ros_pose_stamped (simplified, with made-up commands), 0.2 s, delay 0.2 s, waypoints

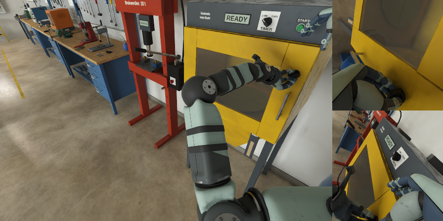R 494 -125 1465, 14 20 -97, 98 10 16, 81, tips 13 -10 103, 18 89 104, 3 90 105, -11 90 102. L 566 -153 1308, 33 -92 19, -15 14 98, 13, tips 13 -25 104, 18 -50 106, 4 -52 105, -10 -49 102. Camera -85 302 1648, 79 7 -61, 4 -100 -7
right_pose: {position: {x: 0.4945, y: -0.1248, z: 1.4652}, orientation: {x: -0.659, y: -0.743, z: -0.121, w: 0.014}}
right_gripper: {position: 0.0806}
right_thumb: {thumb_x: 0.0125, thumb_y: -0.0103, thumb_z: 0.1033}
right_index: {index_x: 0.0178, index_y: 0.0890, index_z: 0.1043}
right_middle: {middle_x: 0.0033, middle_y: 0.0896, middle_z: 0.1053}
right_ring: {ring_x: -0.0106, ring_y: 0.0899, ring_z: 0.1022}
left_pose: {position: {x: 0.5663, y: -0.1535, z: 1.3076}, orientation: {x: 0.632, y: 0.079, z: 0.169, w: 0.752}}
left_gripper: {position: 0.0129}
left_thumb: {thumb_x: 0.0128, thumb_y: -0.0254, thumb_z: 0.1043}
left_index: {index_x: 0.0176, index_y: -0.0497, index_z: 0.1058}
left_middle: {middle_x: 0.0036, middle_y: -0.0521, middle_z: 0.1049}
left_ring: {ring_x: -0.0104, ring_y: -0.0488, ring_z: 0.1023}

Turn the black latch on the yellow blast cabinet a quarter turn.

right_pose: {position: {x: 0.4943, y: -0.1249, z: 1.4653}, orientation: {x: -0.658, y: -0.743, z: -0.121, w: 0.013}}
left_pose: {position: {x: 0.5662, y: -0.1544, z: 1.3081}, orientation: {x: 0.632, y: 0.081, z: 0.167, w: 0.753}}
left_gripper: {position: 0.0042}
left_thumb: {thumb_x: 0.0128, thumb_y: -0.0324, thumb_z: 0.1044}
left_index: {index_x: 0.0176, index_y: -0.0504, index_z: 0.1046}
left_middle: {middle_x: 0.0036, middle_y: -0.0457, middle_z: 0.1049}
left_ring: {ring_x: -0.0105, ring_y: -0.0452, ring_z: 0.1025}
